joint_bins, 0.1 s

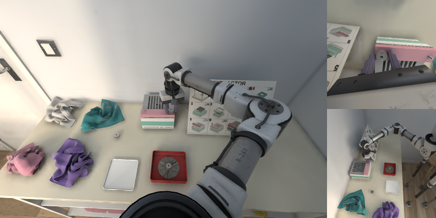R joints 49 95 -96 94 -85 84 26, 779 -17 135, -1 0 -100, -32 95 0, 38. Torso joints 670. Base. Head 2 46. Camera 251 3 683, 70 3 -72, 4 -100 0

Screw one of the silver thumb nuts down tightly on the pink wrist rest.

128 127 129 128 127 129 81 88 128 128 128 128 128 128
